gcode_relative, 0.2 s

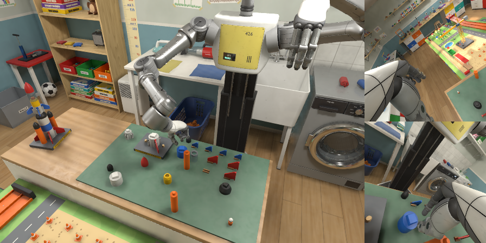R 591 -144 119, -7 7 -100, -87 48 9, 6, tips 16 35 134, 17 67 136, 7 47 80, -11 43 71. L 632 238 595, 0 0 -100, -100 0 0, 104, tips 9 10 133, 25 -112 135, 7 -113 135, -11 -113 131. Base. Camera 1328 197 830, -74 -32 -59, -39 92 -1

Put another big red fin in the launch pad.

T1 G91 G1 X-6.2 Y34.4 Z-0.6 A2.0 B-1.6 C5.9 S6.3
